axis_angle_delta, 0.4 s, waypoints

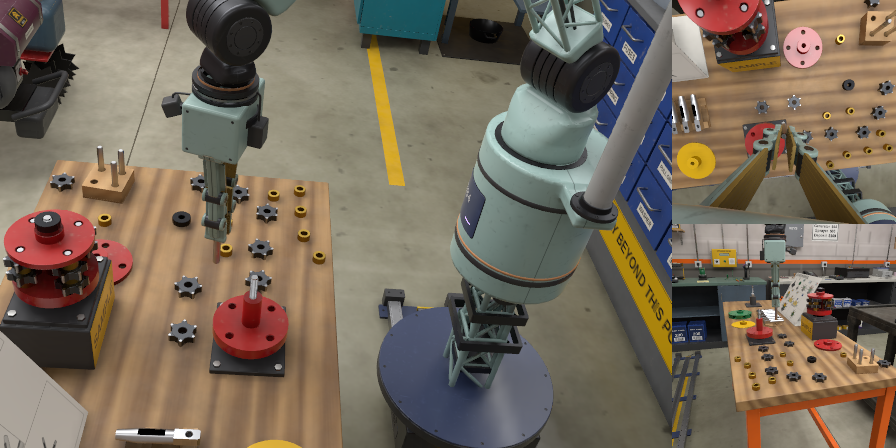R 671 384 193, 1 -1 -100, -26 -97 1, 10. Camera 615 1255 924, -11 -77 -63, -99 4 13

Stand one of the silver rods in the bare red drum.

position: -3.0 3.3 -1.5; rotation: 0.49 0.85 0.17 0.7; gripper: 0.0
